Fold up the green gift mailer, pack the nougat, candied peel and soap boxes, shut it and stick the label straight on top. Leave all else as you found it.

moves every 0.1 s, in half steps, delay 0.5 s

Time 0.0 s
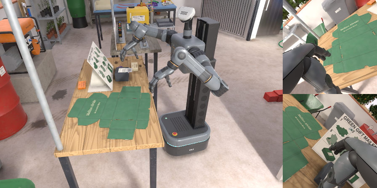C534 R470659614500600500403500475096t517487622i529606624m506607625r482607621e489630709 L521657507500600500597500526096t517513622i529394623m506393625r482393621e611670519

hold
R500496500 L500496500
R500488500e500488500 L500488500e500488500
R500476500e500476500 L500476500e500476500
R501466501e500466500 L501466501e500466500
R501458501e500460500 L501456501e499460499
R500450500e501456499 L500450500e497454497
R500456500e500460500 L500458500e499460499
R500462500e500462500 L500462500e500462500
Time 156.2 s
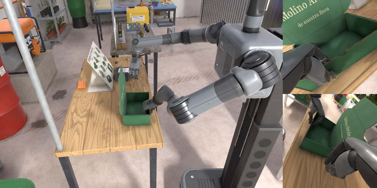C534 R485680577500600500471500404000t516542622i524554625m506552625r487552620e570608578 L502705507505598521600496492000t517462623i524448625m506448624r487451622e536625410

hold
Rm500499500 L500500500
Rt500503500
hold
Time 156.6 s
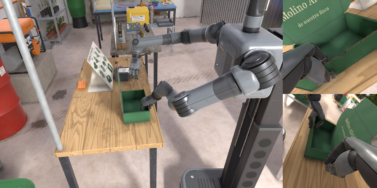C534 R485680577501600500471500404000t516543623i524554625m506552625r487552620e570608578 L500705516503598520600496505000t517462623i524448625m506448624r487451622e540627422

Lt503481493i499517492m500501500r500503499
Rm500499499 Lt501495499i500504499m500501500r500501500
Lt500501500i500499500m500499500r500499500
Lt500501500i500499500m500498500r500498500
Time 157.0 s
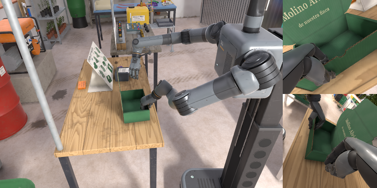C534 R485680577501600500471500404000t516542622i524553624m506552625r487552620e570608578 L499705517502598521600497507000t517462623i524448625m506448624r487451622e541627425

Lt500501499i500498499m500497499r500497500
Lt500502500i500498500m500497500r500497500
Lt500506499i501489500m500493500r499493500
Lt500511500i501487500m500488501r499488499
Lt500508500r499491499
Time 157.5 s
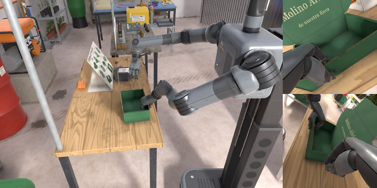C534 R485680577501600500471500404000t516543623i524554625m506552625r487552620e570608578 L499705518502598521600497507001t517464624i524447625m506447624r487450622e541627425

Lt500504500r499492499
Lm500498500r499494500
hold
Lr500498500
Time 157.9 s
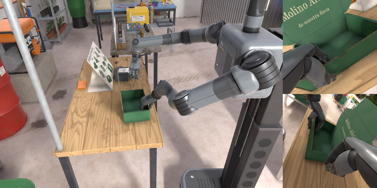C534 R485680577501600500471500404000t516543623i524554625m506552625r487552620e570608578 L499705518502598521600497507011t517468623i525440625m506441624r487444622e541627425

hold
L499490499
L497458497499500499500e482482489
L495430494496498498500e472470485
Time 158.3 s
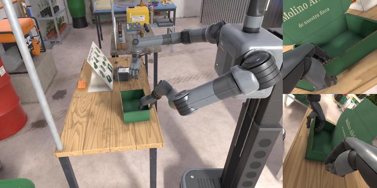C534 R485680577501600500471500404000t516543623i524554625m506552625r487552620e570608578 L499705518502598521600497507025t517474623i525432625m506433625r486433621e541627425

L489420485494496497500e470466482
L483426472490496495500
Ri500497500 L471444454486494494500
L460464439483494491500
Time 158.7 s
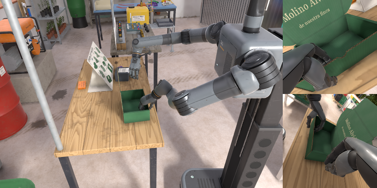C534 R485680577501600500471500404000t516543623i524554625m506552625r487552620e570608578 L499703517502598521600497507025t517474623i525432625m506433625r486432621e541627425

Ri500497499 L453484432483494491500
L454498436485496492500e487482474
L460512447487498495500e491486484
L467516465490500498500
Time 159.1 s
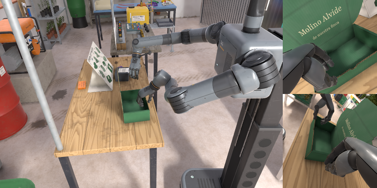C534 R485680577500600500471500404000t516543623i524554625m506552625r487552620e570608578 L495686511504599514599494511025t517474623i525432625m506433625r486432621e533619419

L484512482493500498500
hold
hold
hold
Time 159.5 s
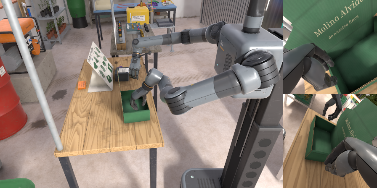C534 R485680577501600500471500404000t516543623i524553625m506552625r487552620e570608578 L487685499509599505598490515025t517474623i525432625m506433625r486432621e531616414

L499512501
L498524504
L501524504
L501518501
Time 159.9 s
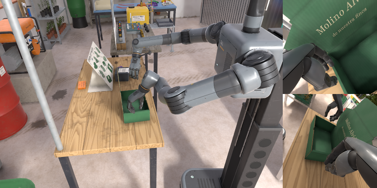C534 R485680577501600500471500404000t516543623i524553625m506552625r487552620e570608578 L484687495511599501598489515025t517474623i525432625m506433625r486432621e531615413

L503518500
L501518499
L500524497t500500501
L500528497
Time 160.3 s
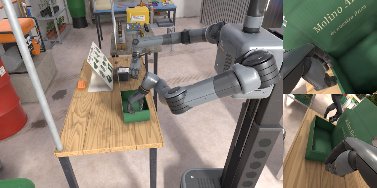C534 R485680577501600500471500404000t516543623i524553625m506552625r487552620e570608578 L484690496510599501598490515025t517474623i525433625m506433625r486432621e531616414

Lt500498500i500502499
Lt501494499i500504499m500501500
Lt501491498i500505499m500502499
Lt501490498i500505499
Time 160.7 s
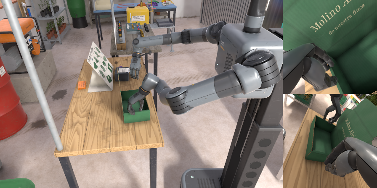C534 R485679577500600500471500404000t516543623i524553625m506552625r487552620e570608578 L484691496510599502598490515025t517475623i525432625m506433624r486432621e532617415

L502522496t501489498
L503502494t501491498
L503476492t501493499i500501500e491486481
L509442486t501498500i500499500m500500501e483474470
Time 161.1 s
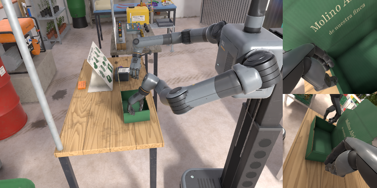C534 R485679576500600500471500404000t516543623i524553625m506552625r487552620e570608578 L484691496511599502598489515024t517475623i525435624m506434624r486432621e532618416

L520422484t499508502i501494501m500497501e483472464
L519446488m500497501e491482476
hold
hold
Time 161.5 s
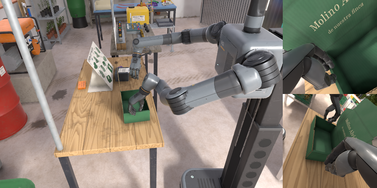C534 R485680577500600500471500404000t516543623i524553625m506552625r487552620e570608578 L485691496511599501598489515014t517467621i525438623m506435623r486432621e532618415

hold
hold
hold
hold
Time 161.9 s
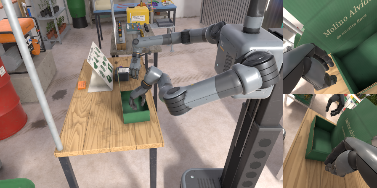C534 R485679577500600500471500404000t516543623i524553625m506552625r487552620e570608578 L488679493510599502598490515023t516473623i525433624m506433624r486432621e529613409

L501498499
hold
L500500500
hold
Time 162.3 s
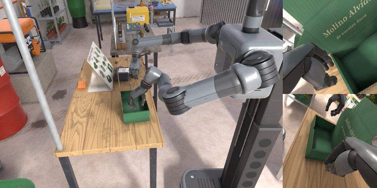C534 R485680577501600500471500404000t516543623i524553625m506552625r487552620e570608578 L487679493510599501598490515025t516474623i525432624m506432624r486432621e529613409

hold
Rt500498500i500502501m500503501r500504502 L511488474514498509500t501507500i501494500m500494500r499494500
R502500493t500480503i502518503m500516503r499516503 L522478447526498517500t501512500i501488500m500488500r499488500
R515496454507500505500t499463502i503537501m500533502r497535502 L525476433532496520500t500516500i501484500m500484500r499487501
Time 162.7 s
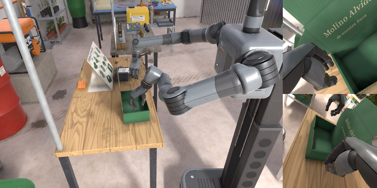C534 R485680577501600500471500404000t516543623i524553625m506552625r487552620e570608578 L488679493510599501598490515025t516474623i525432624m506432624r486432621e529613409

R528490412514500509500t500458500i504538499m500535500r497536499 L520476430532496520500t500517500i502483500m500483500r499485500e528506389
R537490392515498511500m500523498r498524498 L506474427528498518500t500518500i502483500m500483500r498483500e532496397
R535492394514498512500t501486498i501511498m500515498r499512498 L487474424523498516500t500515501i502484500m500483500r498481500e536488401
R532494399512502513500t501496499i500503499m500508498r499506499 L465476421521498514500t500516499i501486499m500483500r499485500e539482410
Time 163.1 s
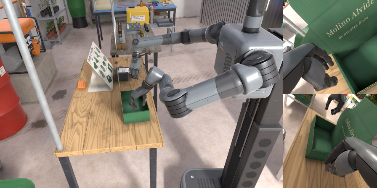C534 R485680577501600500471500404004t516538624i525559626m506558626r486558622e570608578 L490676489504599510599495515037t517480623i526426624m506426624r485426621e530614398

R528494406511506515500 L448476417518498511500t500511498i501491499e540476417
R522492420505510520500 L443474414518498511500r499494499e541470424
R517490433500516524500 L441474413517498512500
R515490443498520527500 L443474414517498512500
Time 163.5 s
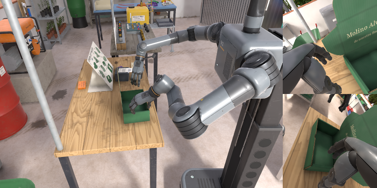C534 R490678559494599509471507404079t515498625i528595626m506591626r483593622e580605583 L491671476491596528599504516076t517499624i528406625m506407625r483408621e535614381

R513490447496522525500 L444474416517498512500
R509492445492524518500 L445474414517500512500
R507494442490526510500 L447472413515502511500e541474459
R504496442489528500500 L455466413510504510500e538466462
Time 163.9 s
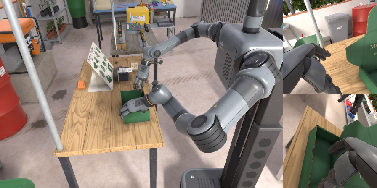C534 R495677541482597517464510407084t516497624i528597625m506598624r483597621e587600587 L480666458482590541598511519096t517512622i529394624m506393625r482394621e544609363

R504498439488528490500 L469458414504510513500e540460463
R504500439485528484500 L484450414498516513500
R505500438484526482500 L495442415492520512500
R505502438482526481500 L501438415490524512500
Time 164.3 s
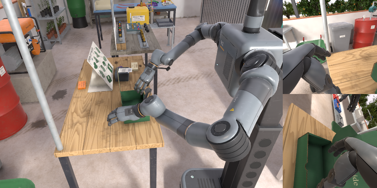C534 R497674529470594518448499415084t516497624i528597625m506598624r483597621e595603587 L468660440475582551596517521096t517513622i529394624m506393625r482393621e554605351

R507502437482528481500 L502438417487524512500
R504500436484528482500 L502436417487524512500
R504500442485526484500 L502436417490524512500
R503500465490516490500 L502438414490524512500
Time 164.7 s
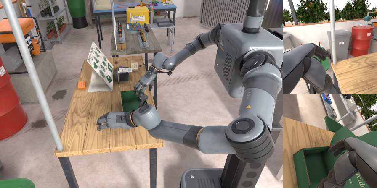C534 R498674516482597513431496428085t516497624i528597625m506598624r483597621e595618582 L462649422472579554596525512096t517513622i529394624m506393625r482393621e563596343

R502500487 L502438414488524511500
L502436417488524511500
L503436418488526511500
L502438417488526511500
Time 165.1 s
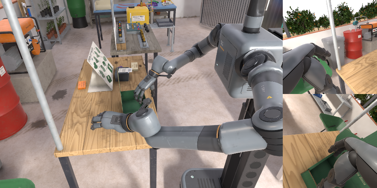C534 R500675500498600501416499446085t516497624i528597625m506598624r483597621e589631572 L463634401475582551593535489096t517513622i529394624m506393625r482393621e575582337

L500442421490522512500
L501462450494514508500
hold
L501500501
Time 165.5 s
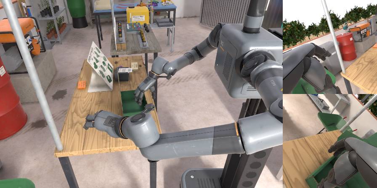C534 R500675498500600500415500448085t516497624i528597625m506598624r483597621e588633571 L464620383476585548586541469096t517513622i529394624m506393625r482393621e580575336

hold
hold
B500500496
B500500490
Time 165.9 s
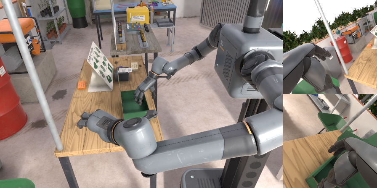C534 R500675498500600500415500448085t516497624i528597625m506598624r483597621e588633571 L465612371476586546579544458096t517513622i529394624m506393625r482393621e580573336

B500500481
B500500473
R500502503499500499500 L498500504 B500500466
L498500504 B500500460
